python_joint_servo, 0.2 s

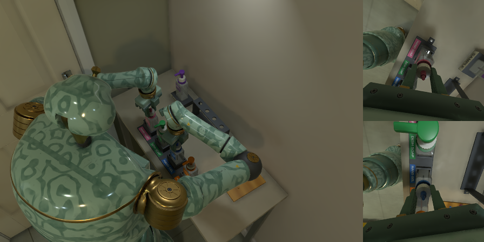R joints 72 29 -81 120 -150 121 144, 356 -78 966, 0 1 -100, 99 -13 0, 31. L joints 62 26 -63 104 113 -136 -158, 437 106 965, 0 0 -100, 99 -11 0, 31. Torso joints 374. Base. Camera -161 -427 2025, 48 31 -82, 53 -85 -1
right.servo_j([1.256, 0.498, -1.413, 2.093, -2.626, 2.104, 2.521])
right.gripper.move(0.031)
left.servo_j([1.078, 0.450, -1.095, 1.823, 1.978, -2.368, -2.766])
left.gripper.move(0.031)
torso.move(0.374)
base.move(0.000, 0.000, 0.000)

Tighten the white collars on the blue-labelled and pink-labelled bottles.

right.servo_j([1.261, 0.500, -1.420, 2.095, -2.630, 2.101, 2.516])
right.gripper.move(0.043)
left.servo_j([1.078, 0.447, -1.095, 1.821, 1.976, -2.367, -2.767])
left.gripper.move(0.043)
